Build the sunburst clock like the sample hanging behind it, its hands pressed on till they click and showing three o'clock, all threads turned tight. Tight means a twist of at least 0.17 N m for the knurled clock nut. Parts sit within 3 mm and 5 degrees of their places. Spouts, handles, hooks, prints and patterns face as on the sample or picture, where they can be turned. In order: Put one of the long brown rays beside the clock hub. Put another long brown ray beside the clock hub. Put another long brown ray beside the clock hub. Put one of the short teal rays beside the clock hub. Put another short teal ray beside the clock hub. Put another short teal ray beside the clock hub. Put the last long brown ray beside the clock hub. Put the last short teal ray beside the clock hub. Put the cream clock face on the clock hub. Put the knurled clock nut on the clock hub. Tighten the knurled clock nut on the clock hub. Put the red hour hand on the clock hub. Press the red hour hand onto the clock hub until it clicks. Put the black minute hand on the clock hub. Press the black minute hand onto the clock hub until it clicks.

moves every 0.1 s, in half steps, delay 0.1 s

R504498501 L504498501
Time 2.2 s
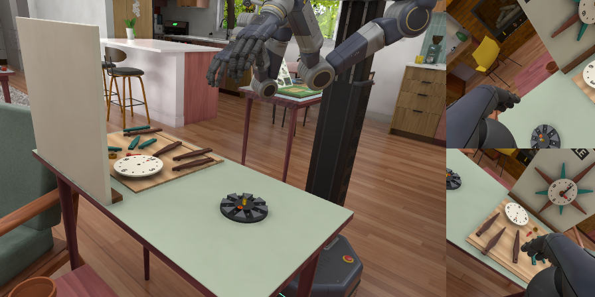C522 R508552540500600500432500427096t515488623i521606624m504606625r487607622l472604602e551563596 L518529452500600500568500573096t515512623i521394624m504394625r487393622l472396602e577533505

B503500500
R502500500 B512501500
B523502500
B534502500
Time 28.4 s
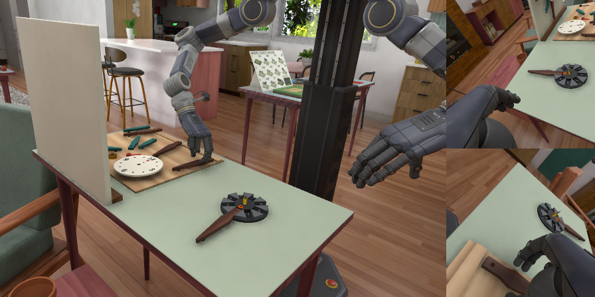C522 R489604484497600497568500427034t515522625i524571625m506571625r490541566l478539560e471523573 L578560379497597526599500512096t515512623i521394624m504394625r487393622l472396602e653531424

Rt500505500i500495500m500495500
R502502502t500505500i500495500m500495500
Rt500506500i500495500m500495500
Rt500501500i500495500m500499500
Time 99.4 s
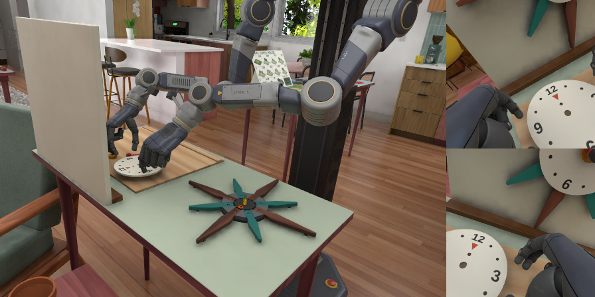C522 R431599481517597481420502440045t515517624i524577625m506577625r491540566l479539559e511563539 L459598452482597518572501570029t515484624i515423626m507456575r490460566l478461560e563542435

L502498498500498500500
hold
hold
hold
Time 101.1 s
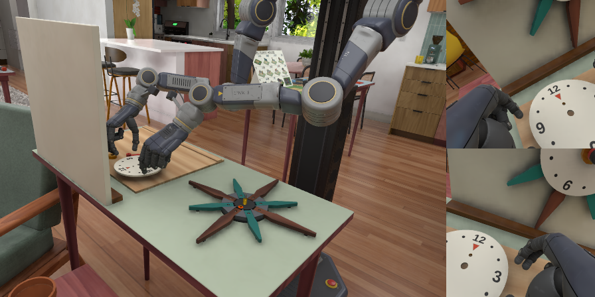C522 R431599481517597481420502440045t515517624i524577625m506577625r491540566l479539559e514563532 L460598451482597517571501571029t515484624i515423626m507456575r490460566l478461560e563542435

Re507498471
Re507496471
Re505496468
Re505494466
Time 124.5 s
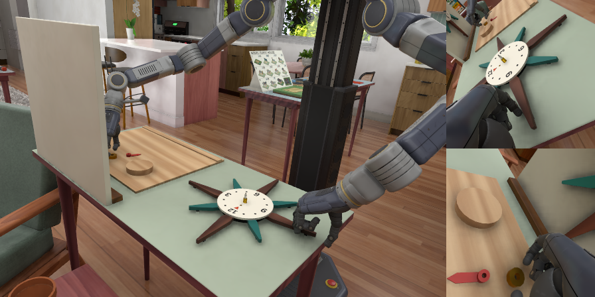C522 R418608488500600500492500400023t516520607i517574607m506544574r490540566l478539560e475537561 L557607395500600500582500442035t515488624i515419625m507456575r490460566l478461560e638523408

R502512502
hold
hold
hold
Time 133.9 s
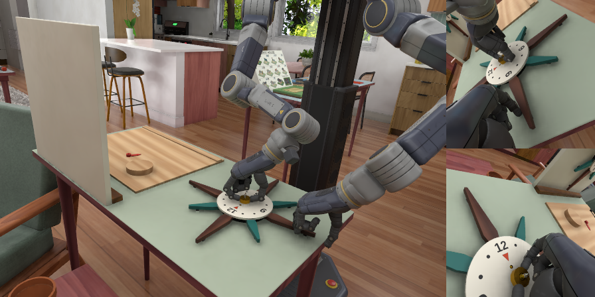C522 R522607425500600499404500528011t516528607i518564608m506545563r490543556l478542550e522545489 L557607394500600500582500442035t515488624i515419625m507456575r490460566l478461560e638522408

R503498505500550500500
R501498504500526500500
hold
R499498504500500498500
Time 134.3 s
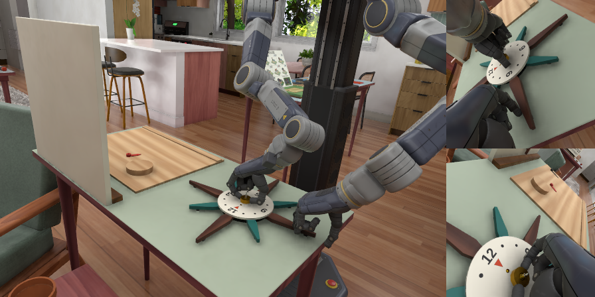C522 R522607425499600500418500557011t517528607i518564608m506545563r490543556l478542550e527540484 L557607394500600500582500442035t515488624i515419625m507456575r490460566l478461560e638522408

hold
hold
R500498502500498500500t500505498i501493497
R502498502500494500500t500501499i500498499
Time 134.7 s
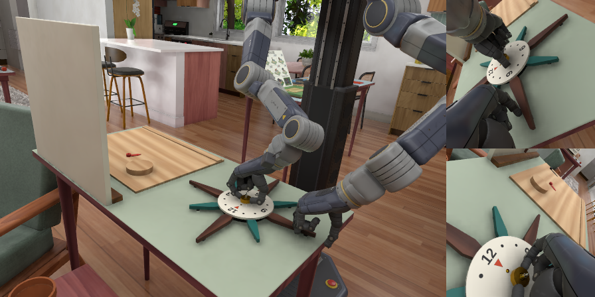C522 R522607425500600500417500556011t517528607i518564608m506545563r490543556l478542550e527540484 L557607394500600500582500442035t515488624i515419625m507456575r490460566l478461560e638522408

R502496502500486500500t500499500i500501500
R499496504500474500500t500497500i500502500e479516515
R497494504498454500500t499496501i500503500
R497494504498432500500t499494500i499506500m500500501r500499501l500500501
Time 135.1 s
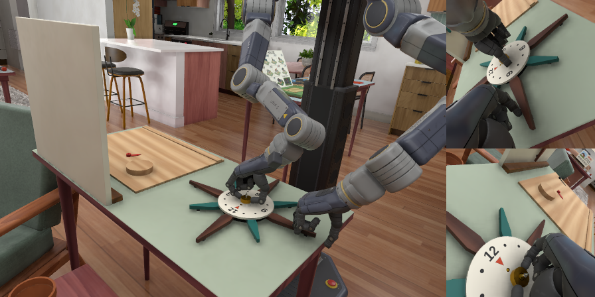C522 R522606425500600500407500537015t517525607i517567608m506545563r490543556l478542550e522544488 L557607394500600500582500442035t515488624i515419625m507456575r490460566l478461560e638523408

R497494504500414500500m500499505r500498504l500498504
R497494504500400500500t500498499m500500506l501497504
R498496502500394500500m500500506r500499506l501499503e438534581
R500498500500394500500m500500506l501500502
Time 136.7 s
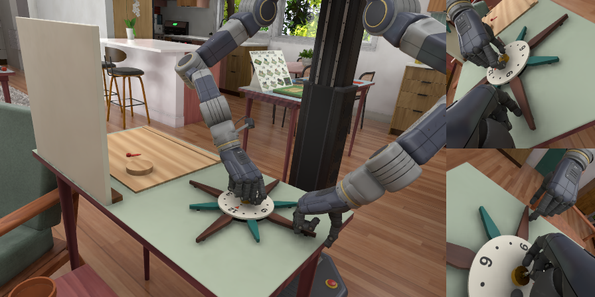C522 R522606425499600501578501437021t516521606i517572608m506544574r490540566l478539559e480538511 L557607395500600500582500442035t515488624i515419625m507456575r490460566l478461560e638522408

R502502500498432498500
R502502500498446500500
R502502502500468500500
hold
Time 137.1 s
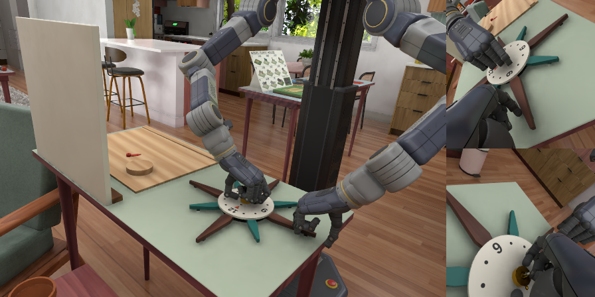C522 R522607424500600501596500473021t516521606i517572608m506544574r490540566l478539559e485536501 L557607394500600500582500442035t515488624i515419625m507456575r490460566l478461560e638522408

hold
hold
hold
R500500502498504500500t501504500i501495500
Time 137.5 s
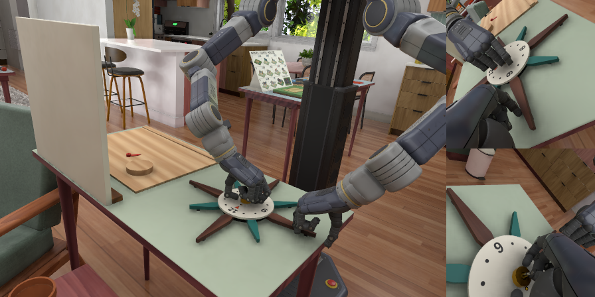C522 R522607424500600501596500473021t516521606i517572608m506544574r490540566l478539559e485535501 L557607395500600500582500442035t515488624i515419625m507456575r490460566l478461560e638522408

R502500500498506500500t501511500
R502500502500506500500i501494500
R499500504500508500500i500494500
R499500504500516500500t500494499i500498499e490500511
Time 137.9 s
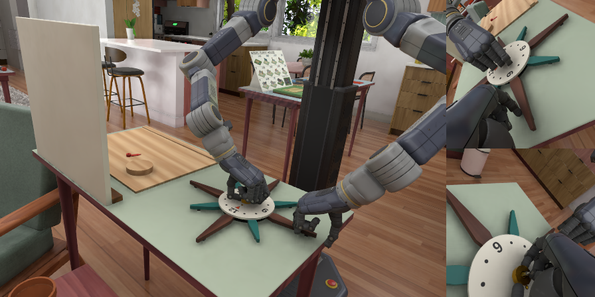C522 R522607424501600500595500468011t517530607i517567609m506544574r490540566l478539559e484536502 L557607394500600500582500442035t515488624i515419625m507456575r490460566l478461560e638522408

R500500502500526500500t500498498i501494497m500500499r500500499l501500499
R498500502500546502500t501505497i502491495m500500497r500500497l501500497
R497500506500564502500t501510496i502489494
R497498506500574500500i501491496m500500497r500500497l501500497e496534560
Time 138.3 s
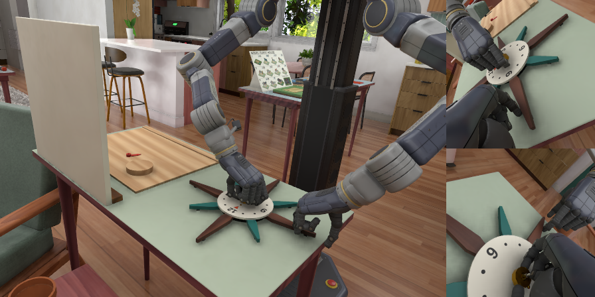C522 R522608424499600500579501438010t517528605i518563606m506544572r490540563l479539557e481539510 L557607394500600500582500442035t515488624i515419625m507456575r490460566l478461560e638522408

R499498506500578500500t502511496i502488496m500500497r500500497
R501498504500578500500m500500497l500500498
R502498502498576500500t501510496m500500497r500500497l500500498e536544538
R502498502498578500500m500500497l500500498
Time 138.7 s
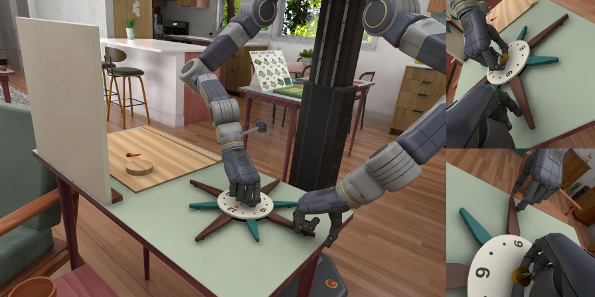C522 R522607425500600500531500405010t518529606i518563608m506544568r490540560l479540554e485548521 L557607394500600500582500442035t515488624i515419625m507456575r490460566l478461560e638523408

R500500502500584500500i502488494m500500497r500501497l500501498
R499500504502590500500
R499500504502598502500t501510495m500500497r500501498l500501498e566528480
R499500504502604502500
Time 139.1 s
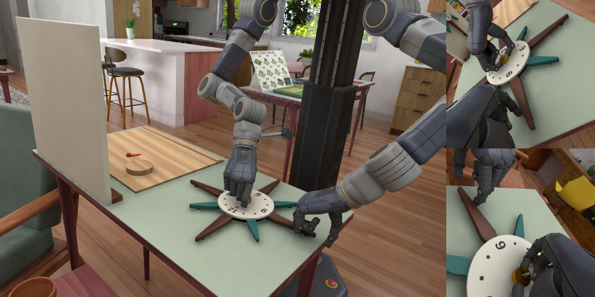C522 R522607425501600500464500407010t517529606i518563608m506544565r490541558l478541552e501557523 L557607395500600500582500442035t515488624i515419625m507456575r490460566l478461560e638523408

R497500504500606502500e539494431
R499500506500606502500m500501499r500501499l500501499
R499498504502606502500
R501498504502606500500
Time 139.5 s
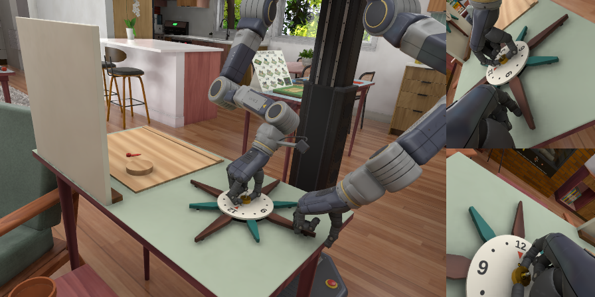C522 R521607425500600499408500461010t518529606i518563608m506545563r490541556l478542551e510555506 L557607395500600500582500442035t515488624i515419625m507456575r490460566l478461560e638523408

R501498504500606500500r499502500
R502498502502606500500e559444410
R504498503502596500500
R504498503500574500500
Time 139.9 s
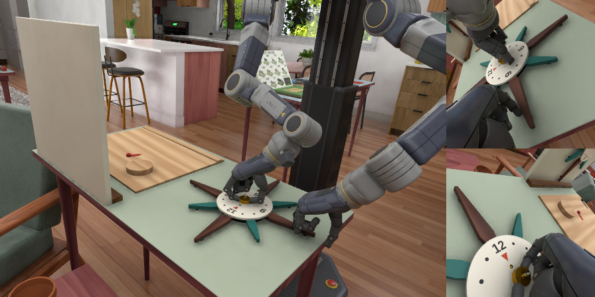C522 R522607425499600500407499538010t518529606i518563608m506545563r490543556l478542551e523544488 L557607394500600500582500442035t515488624i515419625m507456575r490460566l478461560e638523408

R501498504500546498500
R499498504500520500500
R499498504
hold
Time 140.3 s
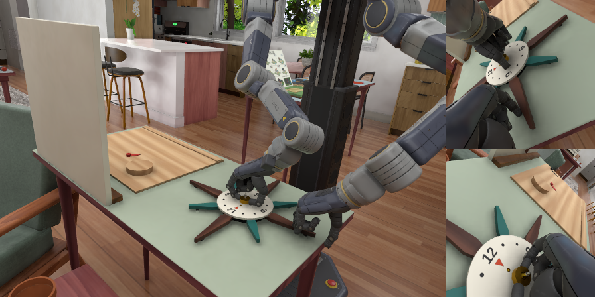C522 R522607425499600500418499557010t518529606i518563608m506545563r490543556l478542551e527540483 L557607395500600500582500442035t515488624i515419625m507456575r490460566l478461560e638523408

hold
R500496502t500508497i501490496
R500494502498494500500t500503499i500496499
R500494502498486500500t500499500i501500500
R500494502500474500500t500498500i500501499
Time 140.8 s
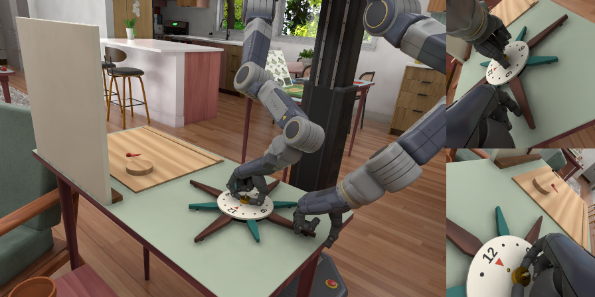C522 R522607425500600500415500552011t518528607i517565609m506545563r490543556l478542551e526541485 L557607394500600500582500442035t515488624i515419625m507456575r490460566l478461560e638523408

R498492502500454500500t499496501i500502499
R497492504500432500500t499496500i499503499
R497492504500414500500t499493499i499507499m500499505r500500503l500499501
R497494504500400500500t499496499m500498507r500498506l501498505e438540573
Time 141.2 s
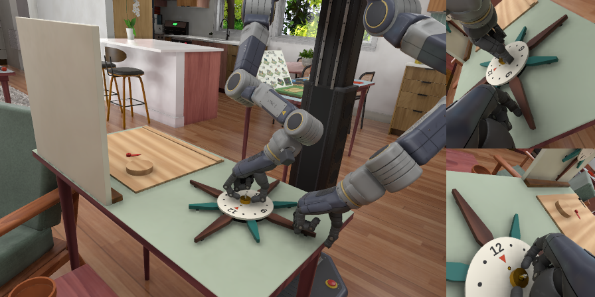C522 R522606425500600500401500515017t517524608i517568608m506545563r490543556l478542551e520547491 L557607394500600500582500442035t515488624i515419625m507456575r490460566l478461560e638523408

R500496502500394500500i500503500m500498508r500499504l500499504
R500500502500394500500m500500506r501497504l501499506
R500500502500394500500m500501504r500498504e456526588
R502498500500394500500l501499504
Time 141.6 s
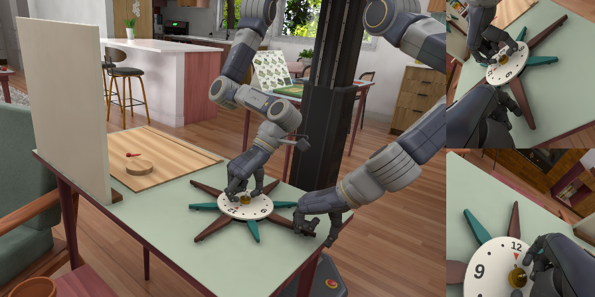C522 R521605425500600500428500431022t516521607i517572608m506543573r490540563l479540557e505557514 L557607395500600500582500442035t515488624i515419625m507456575r490460566l478461560e638523408

R500498500500394500500t501501500m500500502r500500502e459504566
R498498500500394500500m500500501r500501502
R496498499498402498500t500501500e431470515
R498500500500408498500
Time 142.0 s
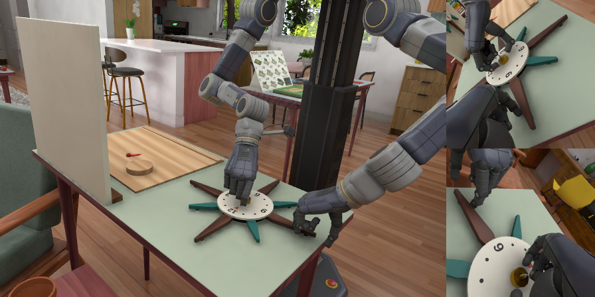C522 R522605424500600500499500400021t517521607i517572608m506543574r490540566l479539559e494555524 L557607395500600500582500442035t515488624i515419625m507456575r490460566l478461560e638523408

R496502501500414500500
R496500501500420498500
R496498499502422498500
R498500498500420498500
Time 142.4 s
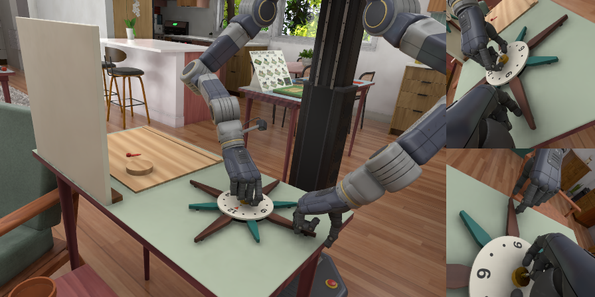C522 R522606424499600501558501419021t516522607i517572608m506543574r490541566l479539559e482543517 L557607395500600500582500442035t515488624i515419625m507456575r490460566l478461560e638523408

R498502498500418498500
R500502500500422500500
R502502500498434500500
R504502503498452498500
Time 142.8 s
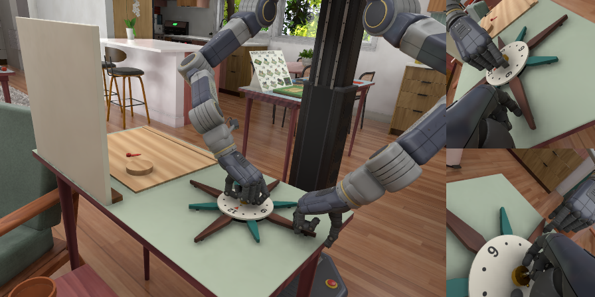C522 R522607424500600500593501463021t516522607i517572608m506543574r490541566l479539559e484538504 L557607394500600500582500442035t515488624i515419625m507456575r490460566l478461560e638523408

R502500502500476498500
R500500502500492500500
hold
hold
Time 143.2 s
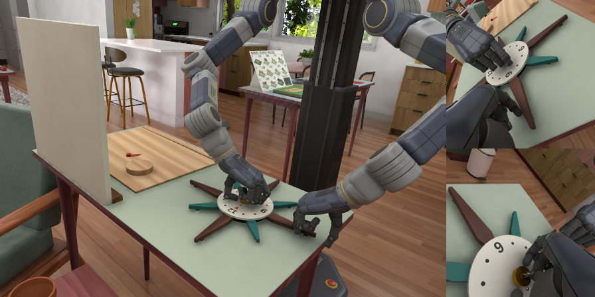C522 R522607424500600500597500474021t516522607i517572608m506543574r490541566l479539559e486536500 L557607395500600500582500442035t515488624i515419625m507456575r490460566l478461560e638523408

R499498504500504500500t501507500i500493500
R501498504500506500500t501506500i500498500
R501498504500508500500t501505498i501496498m500500499r500500498l500500499
R500498502500510502500t500499500i501495500m500500501r500499500l500500501
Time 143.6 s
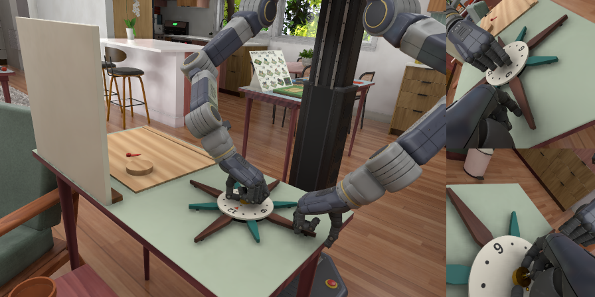C522 R522607424500600501596500470014t517527607i517568607m506544574r490541566l479539559e485537501 L557607394500600500582500442035t515488624i515419625m507456575r490460566l478461560e638523408

R500498502498514500500t499496500i500496501m500500501l500500501
R499498504498524500500t500498500i500500501r500500501e488504522
R497500504500546500500t500504498i500497498m500500498r500501498l500500498
R497500504500566500500t501509497i501494496m500500497r500500497l501500497
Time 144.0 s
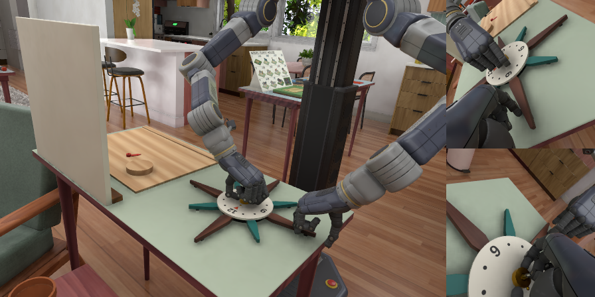C522 R522607424500600500587500451014t517526606i518566608m506543574r490540566l478539560e483539507 L557607394500600500582500442035t515488624i515419625m507456575r490460566l478461560e638522408

R499500506500576500500t501509497i502492496m500500497r500500497e500538563
R499498506500580500500t501508498m500500497r500500497l501501497
R501498504500580500500t501509497i501491496m500500497r500500497e525542548
R502500502500580500500t501511496i501488495m500500497r500500497l501500498
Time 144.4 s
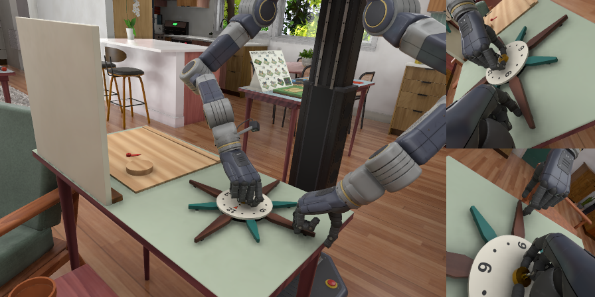C522 R521607424500600500544500410011t517528606i518565607m506544570r490540562l479540556e485547520 L557607395500600500582500442035t515488624i515419625m507456575r490460566l478461560e638523408

R502500502500582500500t501512496m500500497r500500497l500500498
R499500504500588500500m500500497l500500498
R499500504500594500500m500500497r500501497l500500498
R499500506502598502500e559520475
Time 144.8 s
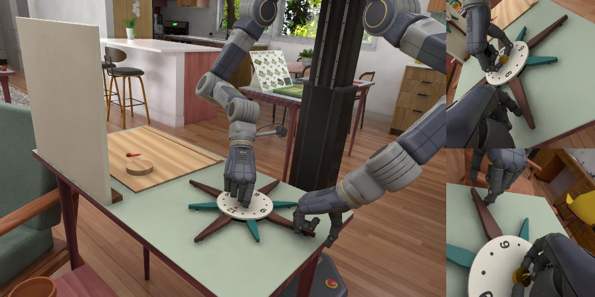C522 R522607424501600500479500402011t517529606i517565608m506544566r490540559l479540553e500558525 L557607395500600500582500442035t515488624i515419625m507456575r490460566l478461560e638523408

R499500506502602502500m500500497l500501498
R499500506500606502500
R501500506500608500500m500501498r499501499e535478410
R501500504502608500500
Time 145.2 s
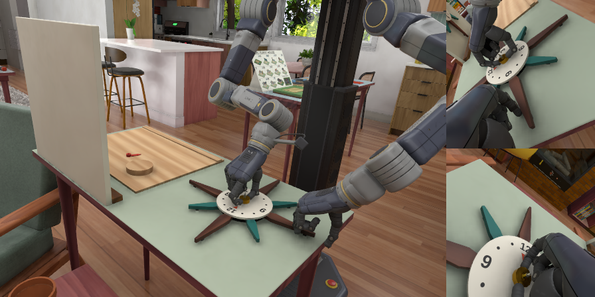C522 R521607425501600499422500438011t517529606i517565608m506544564r490541557l478541552e507558516 L557607394500600500582500442035t515488624i515419625m507456575r490460566l478461560e638523408

R501500504502606500500
R503500505502606500500r500502499l500501499
R503500505502606500500
R505500505500592500500
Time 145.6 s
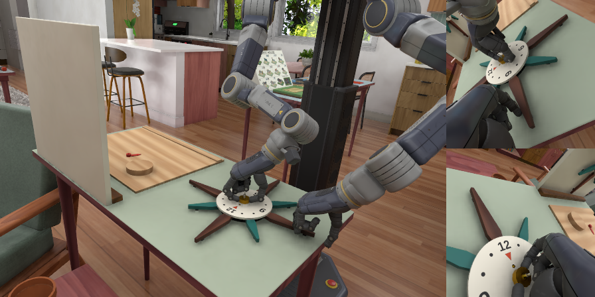C522 R521607425500600500401500515011t517529606i517565608m506545563r490543556l478541551e518550496 L557607394500600500582500442035t515488624i515419625m507456575r490460566l478461560e638523408

R505498505500570500500
R503498505500542498500
R501498504500516498500
hold
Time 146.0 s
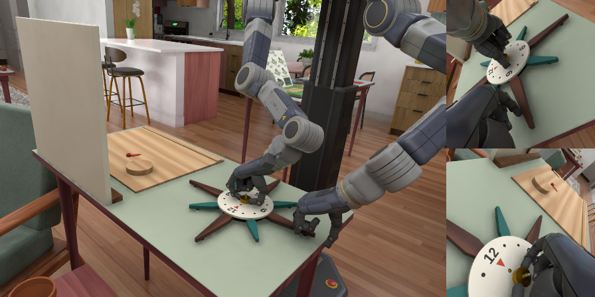C522 R522607425500600500418500557011t517529606i517565608m506545563r490543556l478542551e527541484 L557607394500600500582500442035t515488624i515419625m507456575r490460566l478461560e638523408

hold
R500498502500498502500t501508497i502491496
R500496502500494502500t500502499i500497499
R500494502500484500500t500499500i500501500
R499494504500474500500t499497500i499502500
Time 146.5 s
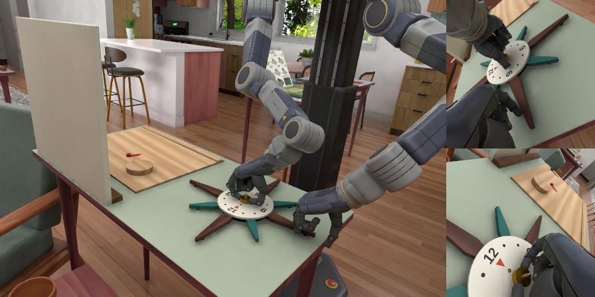C522 R522607425500600500416500554011t517529607i517565608m506545563r490543556l478542551e527541485 L557607394500600500582500442035t515488624i515419625m507456575r490460566l478461560e638522408

R497492504500454500500t499496501i499503500
R497492504500432500500t499495501i499505499m500500501e454538547
R495494503500414500500t500496499i500505499m500499505r500500503l500499501e441542564
R497494504500400500500t500497499m500498507r500498506l501498505
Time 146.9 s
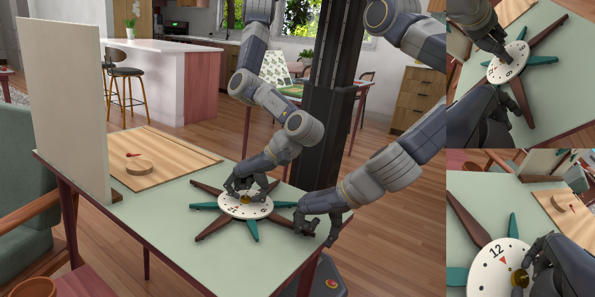C522 R522606425500600500401500514019t517523607i517570608m506544564r490543556l478542551e517550495 L557607395500600500582500442035t515488624i515419625m507456575r490460566l478461560e638523408

R500496502500394500500m500499507r500496505l500498504
R500498502500394500500m500500506r500498505l501499506e449532589
R500498500500394500500r500501503
R500498500500392498500r500501503l501500504
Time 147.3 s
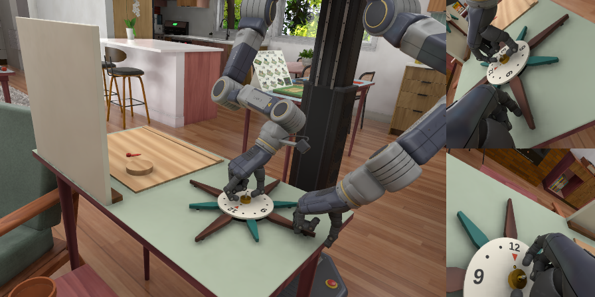C522 R521605425500600501421500438021t517521606i517572607m506543572r490540563l478539557e506557515 L557607395500600500582500442035t515488624i515419625m507456575r490460566l478461560e638523408

R500500500498394498500m500500501r500500502l500500502e465506567
R498500500498398500500
R496498499498404500500r500499501
R498498500500408500500e424458492
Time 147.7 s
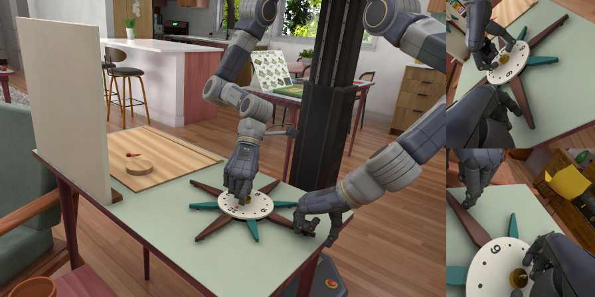C522 R522605425500600500489500401021t517521606i517572607m506543574r490541565l478539559e497556525 L557607395500600500582500442035t515488624i515419625m507456575r490460566l478461560e638522408

R498500502500412500500
R496502501502414498500
R496502499502416498500
R498500498500416498500
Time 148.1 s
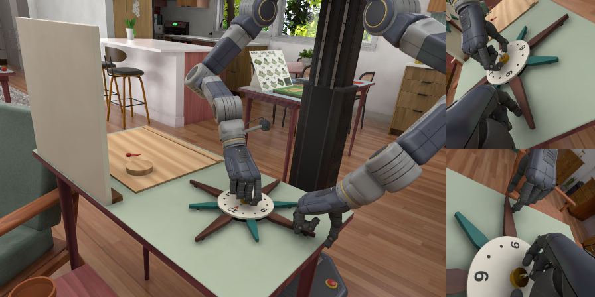C522 R522606425499600501554501416021t517521606i517572607m506543574r490540566l478539559e483545517 L557607395500600500582500442035t515488624i515419625m507456575r490460566l478461560e638523408

R500500500500414498500
R500502500500420498500
R502502500498434498500
R502502500498456500500
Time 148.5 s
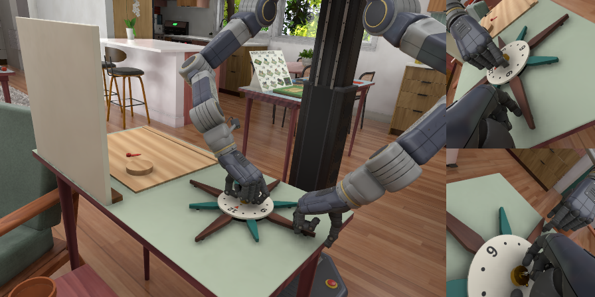C522 R522607424500600501593500462021t517521606i517572607m506543574r490540566l478539559e485538503 L557607394500600500582500442035t515488624i515419625m507456575r490460566l478461560e638522408

hold
R499498504500496500500
hold
hold
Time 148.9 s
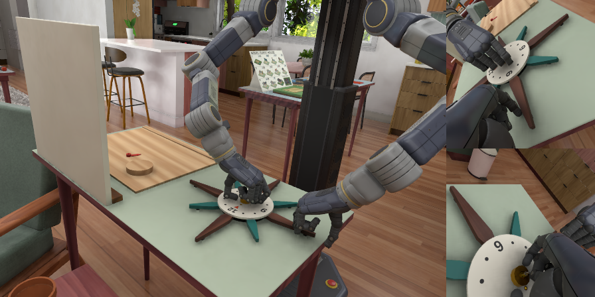C522 R522607424500600500597500475021t517521606i517572607m506543574r490540566l478539559e487537501 L557607394500600500582500442035t515488624i515419625m507456575r490460566l478461560e638522408

R502500502500504500500t501508500i501492500
R504500503500506500500t500504500i500499500
R501500504500506500500t500505499i500496499m500500499r500500498l501500499
R499500504500508500500t500497500i500495500m500500501r500500501l501500500
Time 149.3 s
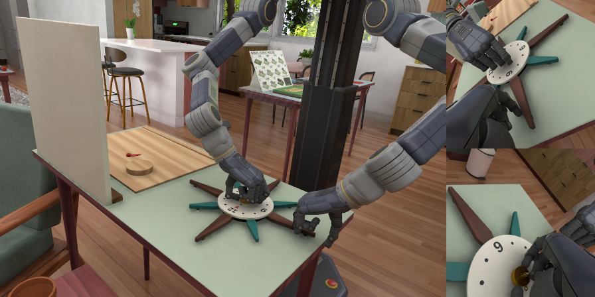C522 R522607424500600500596500473014t517526607i518568607m506543574r490540566l478539559e486538501 L557607394500600500582500442035t515488624i515419625m507456575r490460566l478461560e638522408

R499498504498516500500i500496501r500500501
R499498504498526500500t500498500i500500501e488508524
R497500504500546500500t500504499i500498498m500501499r500500499
R497500504502564500500t500509497i501493496m500500497r500500497l500500497
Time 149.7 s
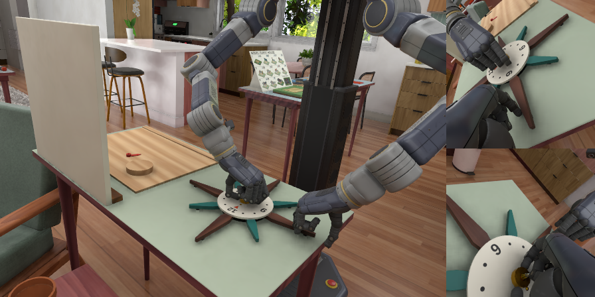C522 R522607424500600500590500457016t517524606i517566608m506543575r490540566l479539559e484540508 L557607394500600500582500442035t515488624i515419625m507456575r490460566l478461560e638522408

R497500504500574502500t501513496i502488495m500500497
R499498504500578502500i502490496m500500497r500500497
R501498504500578500500t501512496i502489495m500500497r500500497l501500498
R501500504500580498500i502488495m500500497r500500497l501501498
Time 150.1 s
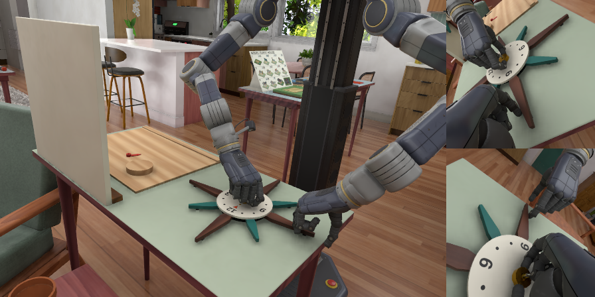C522 R521607425499600501559501419011t517528606i518564607m506543571r490540563l479539557e484545517 L557607395500600500582500442035t515488624i515419625m507456575r490460566l478461560e638522408

R502500502498582500500m500500497r500500497l500501498
R500500502500586500500m500500497r500500497l500500498
R499500504500592500500m500500497l500500498e573542501
R499500504502600502500m500500497r500501498l500501498
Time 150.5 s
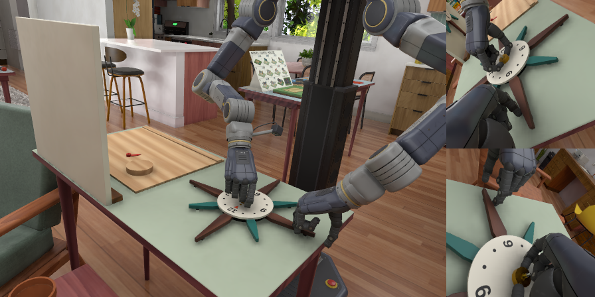C522 R522607425501600500492500400011t517528606i518564608m506543567r490540559l479540554e499557525 L557607395500600500582500442035t515488624i515419625m507456575r490460566l478461560e638523408

R499500504502604502500e548508451
R499500504500606500500i502487493m500501498r500501498l500501499
R499500504500608500500
R501500504502608502500e542468401
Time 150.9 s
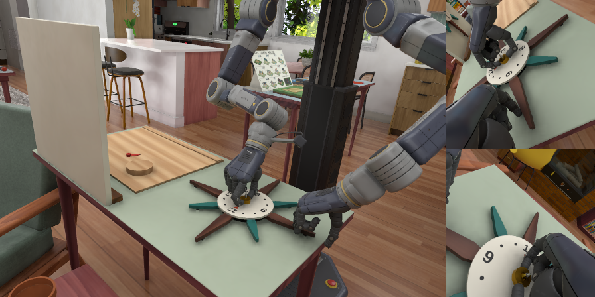C522 R522607425501600499423500436011t517528607i517564608m506544564r490541557l478541552e509557512 L557607394500600500582500442035t515488624i515419625m507456575r490460566l478461560e638523408

R501500504502608500500m500501499r499502499l500501499
R501500504502608500500
R503500505502606500500
R503500505502594498500
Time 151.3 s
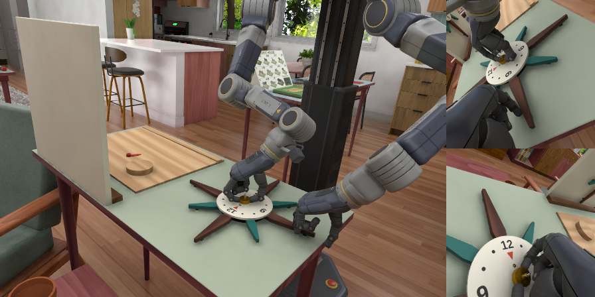C522 R521607425500600499401500513011t517528606i517564608m506545563r490542556l478542551e521547492 L557607394500600500582500442035t515488624i515419625m507456575r490460566l478461560e638522408

R505498505502572498500
R505498505502546500500
R503498505500520500500
hold
